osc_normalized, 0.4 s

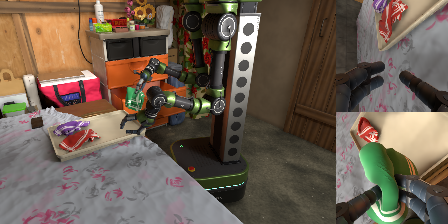R 454 -125 702, 54 37 -76, -14 -85 -51, 6, tips 0 -15 143, 12 9 146, -12 8 146. L 532 266 661, 81 -28 -52, -53 2 -85, 21, tips 0 20 145, 12 -18 147, -12 -18 147. Base. Camera 513 1266 1192, -17 -90 -41, -98 18 0

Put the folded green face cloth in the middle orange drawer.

[-0.004, -0.004, 0.002, 0.002, 0.000, -0.010, 1.00, 0.000, 0.000, 0.000, 0.000, 0.000, 0.000, 0.000, 0.000, 0.000, -0.002, -0.003, 0.003, 0.000, 0.000, 0.000, 0.68, 0.000, 0.000, 0.000, 0.000, 0.000, 0.000, 0.000, 0.000, 0.000, -0.020, -0.211, -0.157]
